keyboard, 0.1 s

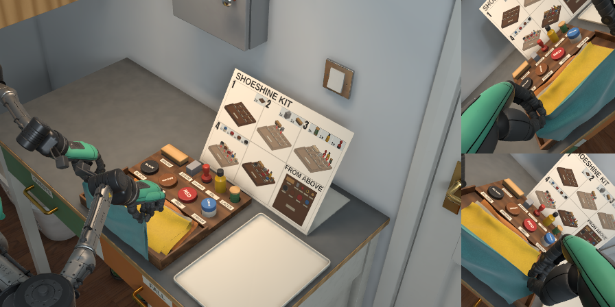R -201 1035 990, 1 100 0, 57 -1 82, 0, tips 16 34 124, 22 47 124, 5 43 123, -10 43 56, -22 42 51. L -357 1039 1114, -1 100 0, -79 -1 -61, 0, tips 16 -49 122, 23 -62 124, 7 -60 124, -10 -43 56, -22 -42 51. Base. Camera 1172, 0 65 76, 100 -1 0

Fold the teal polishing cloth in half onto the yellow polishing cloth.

R> d4 f3 w5 L> d3 f3 w4
